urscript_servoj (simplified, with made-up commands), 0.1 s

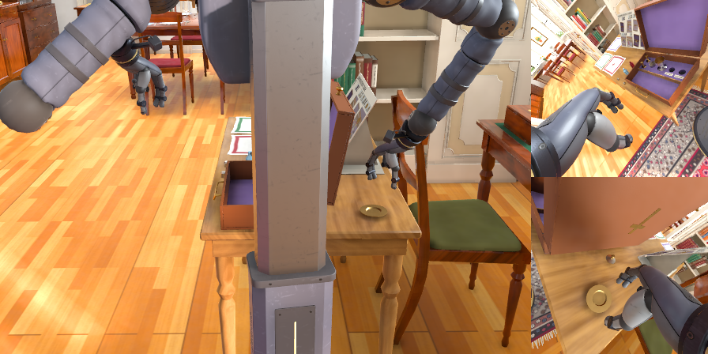R joints 45 68 -112 92 -56 -13 129, 362 -359 114, -1 1 -100, 89 45 0, 68, tips 15 5 124, 24 88 125, 6 88 125, -10 40 66, -21 39 59. L joints -27 46 16 144 53 -73 -1, 331 268 377, 0 0 -100, -86 51 0, 52, tips 15 -13 125, 23 -81 126, 6 -80 125, -10 -40 66, -22 -39 59. Torso joints 941. Base. Camera -1038 172 742, 91 -13 -39, -14 -99 -2
right: servoj([0.7908, 1.1833, -1.9531, 1.6077, -0.9719, -0.2272, 2.2465])
right: rq_move(74)
right: set_thumb([0.015, 0.005, 0.124])
right: set_index([0.024, 0.088, 0.125])
right: set_middle([0.006, 0.088, 0.125])
right: set_ring([-0.010, 0.040, 0.066])
right: set_little([-0.021, 0.039, 0.059])
left: servoj([-0.4759, 0.8107, 0.2828, 2.5050, 0.9259, -1.2722, -0.0131])
left: rq_move(117)
left: set_thumb([0.015, -0.013, 0.125])
left: set_index([0.023, -0.081, 0.126])
left: set_middle([0.006, -0.080, 0.125])
left: set_ring([-0.010, -0.040, 0.066])
left: set_little([-0.022, -0.039, 0.059])
set_torso([0.941])
set_base([0.000, 0.000, 0.0000])

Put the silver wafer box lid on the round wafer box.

right: servoj([0.6812, 1.1495, -1.7596, 1.5131, -1.1020, -0.1266, 2.3936])
right: rq_move(73)
right: set_thumb([0.015, 0.004, 0.125])
right: set_middle([0.006, 0.089, 0.125])
right: set_ring([-0.010, 0.040, 0.065])
left: servoj([-0.4770, 0.8104, 0.2835, 2.5059, 0.9258, -1.2724, -0.0131])
left: set_thumb([0.015, -0.014, 0.125])
left: set_middle([0.006, -0.081, 0.125])
left: set_little([-0.021, -0.039, 0.059])
set_base([0.000, 0.000, 0.0001])
